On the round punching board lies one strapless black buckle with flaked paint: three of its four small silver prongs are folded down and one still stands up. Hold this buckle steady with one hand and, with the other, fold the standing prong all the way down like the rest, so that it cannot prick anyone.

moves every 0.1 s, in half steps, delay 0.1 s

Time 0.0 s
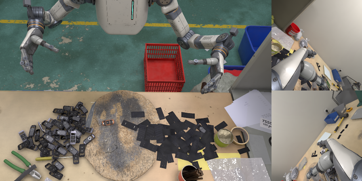C558 R421672385569515430428514432096t515488623i521606624m504606625r487607622l472604602e401711483 L565674373408499461461487591096t515512623i521394624m504394625r487393622l472396602e574716460

hold
Lt507496501i500497499m500499500
Lt537474501i501491496m500491499r500496499
Lt558443487i503475486m500478495r499487495l497496497
Lt550418467i505470479m500461483r497472485l494491493
Lt510412453i505470475m500464479r496469480l490484486
Lt486438463i503484485r496479484l491484485
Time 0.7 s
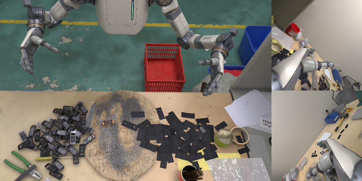C558 R421672385569515430428514432096t515488623i521606624m504606625r487607622l472604602e401711483 L565674373408499461461487591065t579445604i525369610m504362615r486372612l468392600e574716460

Lt480468480i501495495m501492492l494492492
Lt491490494i499502502m500499499r499498498
Lt496506505i493527520m499521514r500511509l499501500
Lt492521512i490559528m499574519r503553521l502523512
Lt481535511i492579520m501601485r506591498l510562505
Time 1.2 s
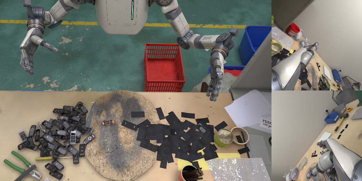C558 R421672385569515430428514432096t515488623i521606624m504606625r487607622l472604602e401711483 L565674373408499461461487591021t560403580i522374613m503361614r483365607l461384593e574716460

Lt467542501i498564506m503580456r507585458l515575476
Lt465542497i501535498m502536454r504548450l512552458
Lt467544495i500512498r502512468l507517464
Lt471541492i499506498l503501484
Lt473540491i499506499m500500498r500500495l501499494
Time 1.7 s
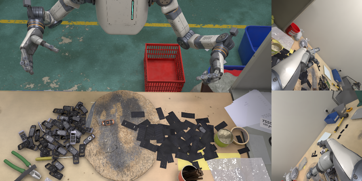C558 R421672385569515430428514432096t515488623i521606624m504606625r487607622l472604602e401711483 L565674373408499461461487591000t552413591i515441627m506457576r490460570l477462563e574716460

Rm500498500 Lt473542490
Ri498500500m500481499r500489501l500498501 Lt486542485i498505499l500500499
Ri496500500m500456485r500458494l502476507 Lt492535494
Ri495500500m502445462r502437467l506446496 Lt497510499
Rm502459456r503449447l507439468 Lt499504499
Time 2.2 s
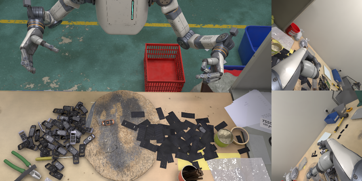C558 R421672385569515430428514432086t515488623i518605624m504573618r487578620l473590608e401711483 L565674373408499461461487591000t526453581i516447626m506456575r490460567l477461560e574716460

Ri498500500m502482469r502476456l505461455 Lt498503499i499504499
Rl501489465
Rm500499493r500500496l500501483 Li499504499
Rt500501500i500499500r500501495 Lt498500500i499502499
R511508495501496502500t500511501i500489501r500501496l501500497 L491502500498500496500t498500500
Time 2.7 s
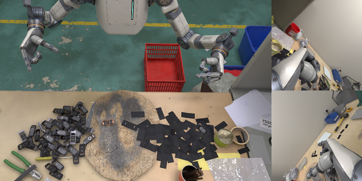C558 R421672385569515430428514432072t515488623i516605624m506544576r490539570l478539562e401711483 L565674373408499461461487591000t524456580i517451625m506456575r490460567l478461560e574716460

R528520484504490503500t500514501i500488501 L478508500497500490500i499500500
R544534471505482506500t500514499i499485495 L461514502495500485500t499500500
R558546464506476513500t500511493i500486488 L448520504493498477500t499500500
R560550463506474517500t500513485i500486483 L444522503492498475500i500501500
R559548466508474521500t500511485i500495491 L442522504492500475500
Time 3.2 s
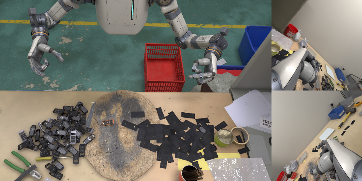C558 R432681378578523442438512422041t515507620i515582617m506544575r490540566l479539560e397709478 L556678373409510460459497591000t522456580i517451625m506456575r490460567l478461560e571719463

R554544469508476525500t500504491i501497494 L441522503490500476500
R547540470506478526500t500503497i500498498 L443522502490500476500
R545540473504478527500t499501498i500499498 L442522504491500473500
R545540473504478527500t501502498 L442524504491498473500
R545540473504478527500 L442526504492498475500
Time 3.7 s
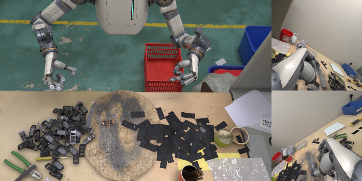C558 R447694371581544462456505410029t515516608i516577608m506543575r490540566l479539560e392702465 L540685374414529458460515591000t521456580i517452625m506456575r490460567l478461560e565722467

R543540474503480528500 L443526502492500475500
R543542474503480528500 L443526502492500475500
R545542473503478528500 L444526503492500475500
R545544473503478528500 L444528503490500476500
R544546476502480526500 L444530503492498475500
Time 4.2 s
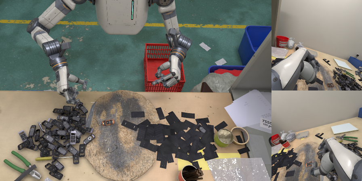C558 R459706364573566480475498403029t516517607i516578608m506543575r490540566l479539560e395702449 L524693374424545454465532588000t521456580i517452625m506456575r490460567l478461560e558725470

R542548477502480526500 L444530503492498475500
R540548478503480528500 L445530503492500475500e477506512
R538548479503480528500 L446534504492500475500e486504512
R537546479501480529500 L448536504492500475500e492502511
R536546482501480529500 L447536502492498475500e487502509
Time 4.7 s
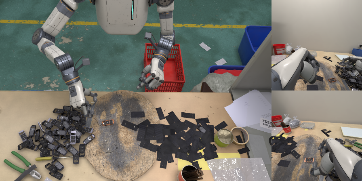C558 R470720359556583495496497400029t516517607i516578608m506543575r490540566l479539560e405703436 L509702375437558449474546585000t521456580i517452625m506456575r490460567l478461560e551727472

R536548482500480527500 L448538504491498473500e487502506
R532548484500482527500 L451540504492500475500e493502504
R530546485499482530500 L452542502492500475500e497502499
R525538488499484525500 L461538502492500479500e500500496
R516528492500488518500 L472528503494500483500e504500496
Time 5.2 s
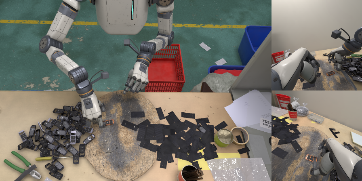C558 R478734355532595504516499401029t516517607i516578608m506543575r490540566l479539560e415702426 L495713375453568443486558581000t521456580i517452625m506456575r490460567l478461560e549728473

R509516496501494511500 L483516502497500490500e504498494
Le503500496
hold
hold
R498502501
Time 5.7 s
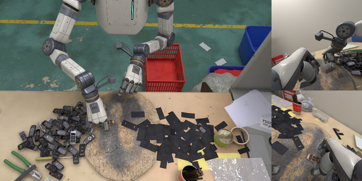C558 R479737354525597506520501402029t516517607i516578608m506543575r490540566l479539560e417702425 L493717376457569442489560579000t521456580i517452625m506456575r490460567l478461560e549727472

R497516508497498499500
R496528513
R496528511500498500500
R497520504
R498516501
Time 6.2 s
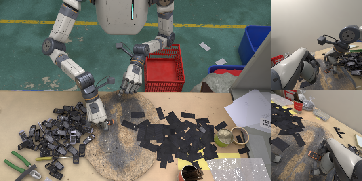C558 R479742356525597505521499402029t516517607i516578608m506543575r490540566l479539560e415704428 L493716376457569442489560579000t521456580i517452625m506456575r490460567l478461560e550727472

R499510498
R502506499
hold
R500500500
hold
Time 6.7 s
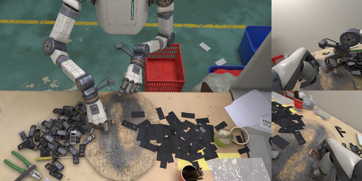C558 R478744356525597505521500402029t516517607i516578608m506543575r490540566l479539560e416705428 L493716376457569442489560579000t521456580i517452625m506456575r490460567l478461560e550727472

hold
R500502500
R500506500
hold
hold
R500500500
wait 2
R500504500
R500506500
hold
R500506500t499499500
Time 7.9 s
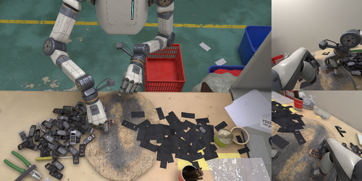C558 R478745356526597505521499402029t516517607i516578608m506543575r490540566l479539560e416705428 L493716376457569442489560579000t521456580i517452625m506456575r490460567l478461560e549727472

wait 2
R500504500t500505500i501495500
R500502500
Ri500495500
R500500500t500503500i500495500
Ri500495500 L500500500
Ri501495500
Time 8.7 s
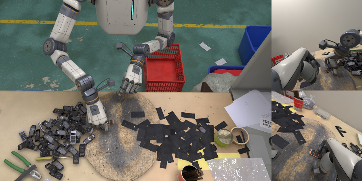C558 R478745356525597505521500402020t516522607i517571608m506543575r490540566l479539560e416705428 L493716376457569442489560579000t521456580i517452625m506456575r490460567l478461560e549727472

Rt501501500i501495500
Rt501504500i501495500
Ri501495500
Rt500504500i500495500
Rt500504500i500495500
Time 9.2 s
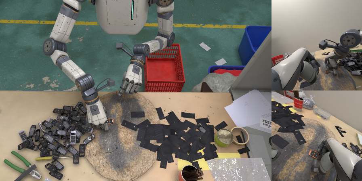C558 R478745356525597505521500402013t517526607i518564608m506543575r490540566l479539560e416705428 L493717376457569442489560579000t521456580i517452625m506456575r490460567l478461560e550727472

Rt500500499i500499500
Rt500502498i501496497m500500499r500500499l500500499
Rt500506497i501493495m500500497r500500497l500500497
Rt501509497i502491495l501500497
Rm500500497r500500497 L498504496
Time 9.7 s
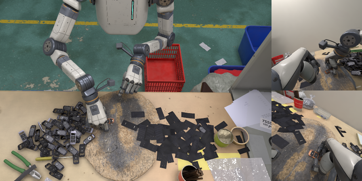C558 R478745356525597505521500402010t517528606i518563608m506543572r490540564l479539557e416705428 L493716376457569442489560579000t521456580i517452625m506456575r490460567l478461560e550727472

Rt501508497i502489496m500500497r500500497l501501497 L493516481
Ri501489495m500500497 L487534464e496500475
Rt500508496m500500497r500500497l500500498 L481556449e500498464
Rm500500497r500500497l500500498 L480570445e496498462
L485564461e491500478
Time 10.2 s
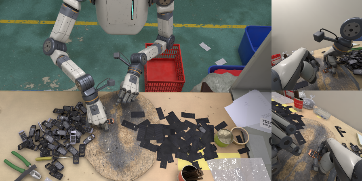C558 R478745356525597505521499402010t518528607i518563608m506543568r490540561l479540554e416705428 L489726367457569442490560579000t521456580i517452625m506456575r490460567l478461560e549727467

Rm501500497r500501497l500501498 L494546483497500499500e488502499
L499524494e491502504
L500508500e496500502
Rm500501498r500501499l500501499
hold
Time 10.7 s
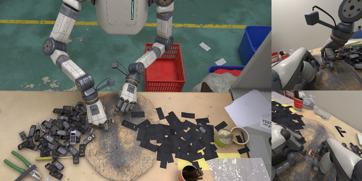C558 R478745356525597505521500402010t518528607i518563608m507543565r490541557l478541552e416705428 L488734363457569441490561579000t521456580i517452625m506456575r490460567l478461560e547727465

Ri503488494r500501499l500501499 L499502498
Rt500509495m500501499r500501499 L492506488503498501500
Ri502487493 L485510479
Rr499502499 L488512479
L492514488
L496512496
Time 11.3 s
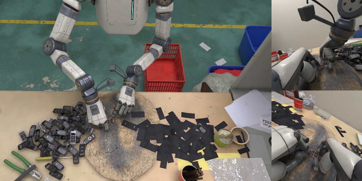C558 R478745356525597505521500402011t518529607i518563609m507545563r490543556l478542551e416705428 L486737359457569442489560579000t521456580i517452625m506456575r490460567l478461560e543728462

L498508496
L501506497
L503504496
L502504495
L502504495
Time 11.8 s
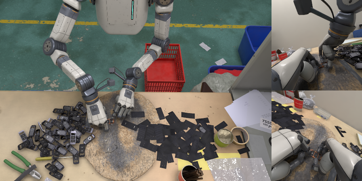C558 R478745356525597505521500402011t518529607i518563609m507545563r490543556l478542551e416705428 L485739359457569442489560579000t521456580i517453624m506456575r490460567l478461560e542728462

L502504495i500499500
L503504496
Li500499500
hold
Li499498501
Li499497502
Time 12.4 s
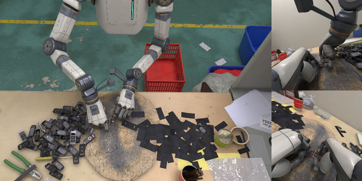C558 R478745356525597505521500402011t518529607i518563609m507545563r490543556l478542551e416705428 L486739358457569442489560579000t521456580i518455623m506456575r490460567l478461560e542728462

hold
L501506497
Li499496501
Rt498509496 L500506496
L502506495
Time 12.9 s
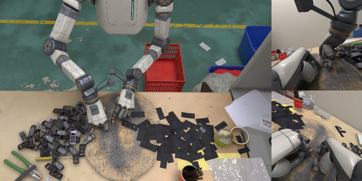C558 R478745356525597505521500402011t518529607i518563609m507545563r490543556l478542551e416705428 L486739358457569442489560579000t521457580i518456623m506456575r490460567l478461560e542728462

Li499492502
Li498491503
hold
Li498491503
Li498491503
L500508496i498490503
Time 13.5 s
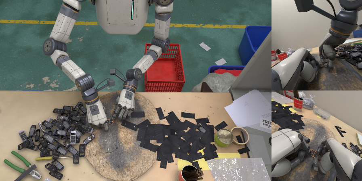C558 R478745356525597505521500402011t518529607i518563609m507545563r490543556l478542551e416705428 L486739358457569442489560579000t521456580i518455623m506456575r490460567l478461560e542727462

hold
Li498489503
R501502502 Li498488503
Li498488503
hold
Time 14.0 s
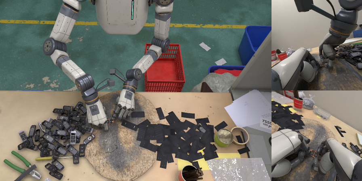C558 R478745356525597505521500402011t518529607i518563609m507545563r490543556l478542551e416705428 L485739358457569442489560579000t521456580i518455624m506456575r490460567l478461560e542728462

L500504496
L500502496
L501502493i498488503
L500502491
Li498487503
L500502496
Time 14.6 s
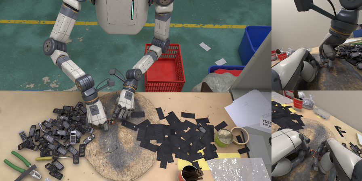C558 R478745355525597505520499402011t518529607i518563609m507545563r490543556l478542551e416705428 L485739357457569442489560580000t521456580i518455623m506456575r490460567l478461560e542727461

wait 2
L500500496i498486504
L498498496
Rt497508495 L497498495i497485504
L499498494i497484504
Li497485504
hold
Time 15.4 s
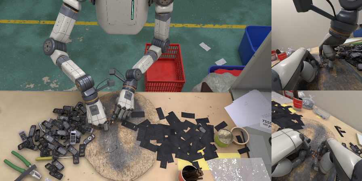C558 R478744355525597505520499402010t518529607i517564609m507545563r490543556l478542551e416705428 L485739357457569442489559580000t521456580i517453624m506456575r490460567l478461560e542727461

hold
Rt497510495i503483491 L501498493
Ri504483490
Rt498511495 L501500493i498486504
L502500490
Ri495485491 Li498488503
